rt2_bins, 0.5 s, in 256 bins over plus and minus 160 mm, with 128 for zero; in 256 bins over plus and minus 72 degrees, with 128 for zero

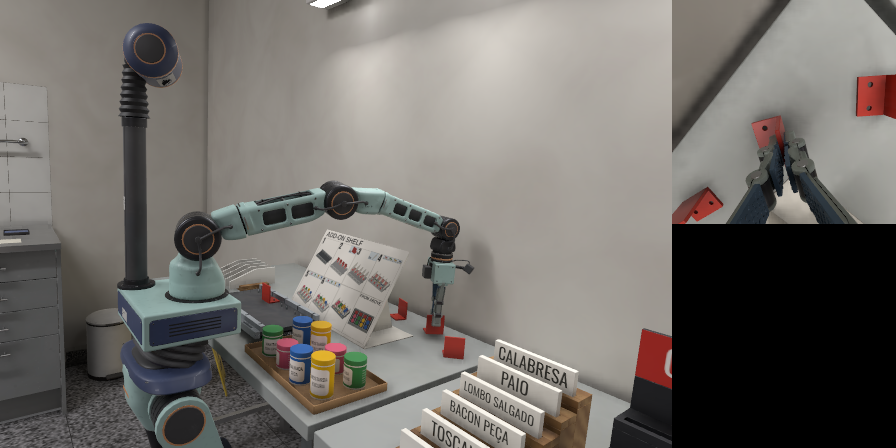R 694 -189 916, -1 1 -100, -55 -83 0, 4. Base. Camera -341 -1060 1382, 59 80 -14, 81 -59 5

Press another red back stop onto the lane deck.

0 107 107 199 127 128 106 255 128 128 128
